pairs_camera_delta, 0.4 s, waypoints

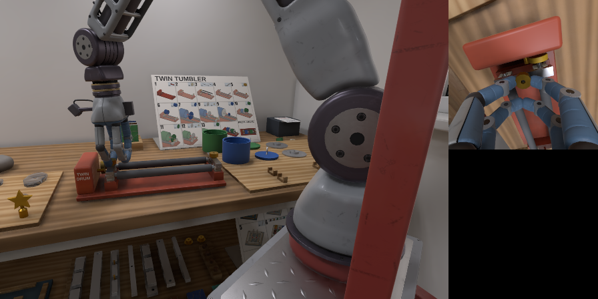R -257 21 651, 5 96 29, -7 -28 96, 17, tips 19 -16 146, 18 17 146, -18 4 142, -18 -7 143. Base. Camera 290, 3 -96 -28

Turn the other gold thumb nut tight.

position x=+0 y=+1 z=-4 rotation rx=-0.4 ry=+13.6 rz=+4.0 grip=-15 thumb thumb_x=+0 thumb_y=+17 thumb_z=-7 index index_x=+0 index_y=-25 index_z=-11 middle middle_x=+0 middle_y=-11 middle_z=-6 ring ring_x=+0 ring_y=+12 ring_z=-6 | base forward=+0 left=+0 turn_left=+0.0
